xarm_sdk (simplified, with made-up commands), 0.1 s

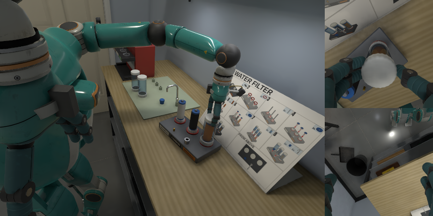R 261 -320 349, 0 0 -100, 0 100 0, 126, tips 0 -75 146, 12 74 147, -12 74 147. L 586 85 163, 1 -1 -100, -13 -99 0, 43, tips 0 32 145, 12 -27 146, -12 -30 147. Base. Camera 398 -477 571, -1 83 -56, 100 4 5
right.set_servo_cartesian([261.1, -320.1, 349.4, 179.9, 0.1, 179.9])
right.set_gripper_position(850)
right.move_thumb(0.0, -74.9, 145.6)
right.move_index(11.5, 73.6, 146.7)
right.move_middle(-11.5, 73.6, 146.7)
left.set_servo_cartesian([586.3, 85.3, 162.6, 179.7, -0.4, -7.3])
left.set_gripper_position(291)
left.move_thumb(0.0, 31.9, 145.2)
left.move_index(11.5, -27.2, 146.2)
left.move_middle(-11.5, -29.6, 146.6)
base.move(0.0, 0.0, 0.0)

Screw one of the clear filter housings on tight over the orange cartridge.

right.set_servo_cartesian([260.3, -319.5, 349.7, 180.0, 0.1, 179.9])
left.set_servo_cartesian([584.8, 88.0, 162.6, 179.8, -0.2, -13.7])
left.set_gripper_position(194)
left.move_thumb(0.0, 6.7, 137.2)
left.move_index(11.5, -10.4, 141.3)
left.move_middle(-11.5, -10.6, 141.6)
base.move(0.0, 0.1, 0.0)
